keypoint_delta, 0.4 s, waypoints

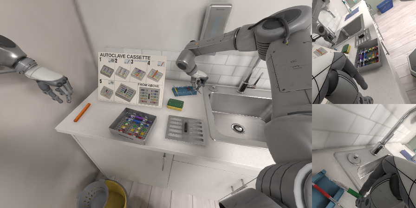R 263 414 633, 8 100 3, 97 -8 24, 0, tips 17 40 134, 18 60 135, 7 48 70, -11 45 62. L -396 318 390, 0 100 0, -100 0 -7, 7, tips 16 -34 134, 17 -67 135, 7 -47 80, -11 -43 71. Base. Head -18 41. Camera 491, 0 66 76, 100 0 0

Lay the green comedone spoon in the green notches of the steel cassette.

R469500379503500499501500505t501511496i501490497m500501498r500500500 L501500500503500500494500500t501500499i500501500m500501499r500500499 B500500500 E505499
